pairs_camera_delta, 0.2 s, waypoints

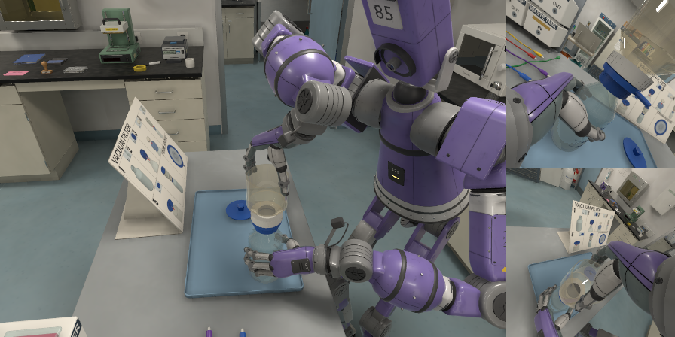R 29 21 714, -1 83 55, -68 -41 61, 85, tips 15 -4 125, 24 96 125, 6 96 125, -10 42 56. L 27 188 833, -53 -14 83, 82 -32 47, 77, tips 15 0 124, 21 -92 125, 4 -93 125, -13 -93 121. Base. Camera 712, 0 -83 -56

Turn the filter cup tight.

R: position x=+0 y=+1 z=+1 rotation rx=-0.1 ry=+23.1 rz=+14.9 grip=-15 thumb thumb_x=+2 thumb_y=+28 thumb_z=+2 index index_x=-1 index_y=-17 index_z=+1 middle middle_x=+0 middle_y=-18 middle_z=-1 ring ring_x=+0 ring_y=+0 ring_z=+0 | L: position x=+0 y=+0 z=+0 rotation rx=+0.1 ry=-0.1 rz=-0.1 grip=-14 thumb thumb_x=+1 thumb_y=-33 thumb_z=-2 index index_x=-1 index_y=+18 index_z=+0 middle middle_x=+0 middle_y=+11 middle_z=+0 ring ring_x=+1 ring_y=+6 ring_z=+1 | base forward=+0 left=+0 turn_left=+0.0
